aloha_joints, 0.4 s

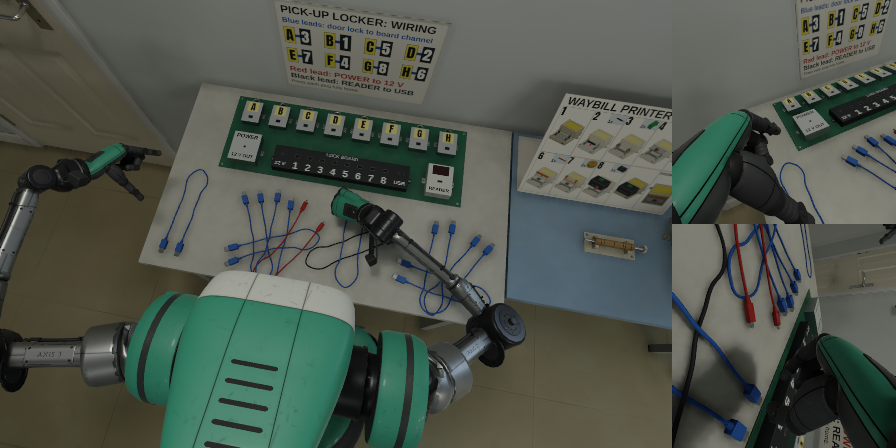R joints 51 50 -56 122 50 -50 -38, 500 -54 57, 62 -1 -79, 1 100 -1, 17, tips 15 24 124, 15 70 125, 6 43 75, -10 40 66, -21 39 60. L joints 74 111 -65 106 137 -52 -14, 425 431 215, 4 -50 -87, -99 9 -10, 72, tips 15 12 123, 15 -106 124, 6 -44 74, -10 -40 66, -21 -39 60. Torso joints 209. Base. Camera 98 -89 1061, 31 6 -95, 17 -98 0
[1.297, 1.946, -1.137, 1.857, 2.396, -0.903, -0.242, 0.75, 0.015, 0.012, 0.123, 0.015, -0.106, 0.124, 0.006, -0.044, 0.074, -0.010, -0.040, 0.066, -0.021, -0.039, 0.060, 0.895, 0.865, -0.983, 2.129, 0.881, -0.871, -0.668, 0.18, 0.015, 0.024, 0.124, 0.015, 0.070, 0.125, 0.006, 0.043, 0.075, -0.010, 0.040, 0.066, -0.021, 0.039, 0.060, 0.209, 0.000, 0.000, 0.000]

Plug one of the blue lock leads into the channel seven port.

[1.297, 1.945, -1.137, 1.856, 2.395, -0.903, -0.242, 0.75, 0.015, 0.012, 0.123, 0.016, -0.106, 0.124, 0.006, -0.044, 0.074, -0.010, -0.040, 0.066, -0.021, -0.039, 0.060, 0.856, 0.851, -1.011, 2.060, 0.855, -0.800, -0.710, 0.18, 0.015, 0.024, 0.124, 0.016, 0.070, 0.125, 0.006, 0.043, 0.075, -0.010, 0.040, 0.066, -0.021, 0.039, 0.060, 0.209, 0.000, 0.000, 0.000]
